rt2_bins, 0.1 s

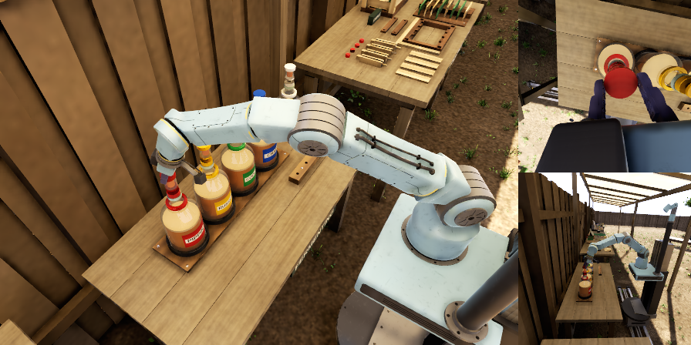R 721 300 349, 35 14 -93, 38 -92 1, 42. Base. Camera 146 667 1050, 39 -55 -74, -83 -56 -3

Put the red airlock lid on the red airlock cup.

0 128 128 128 127 129 128 156 128 128 128
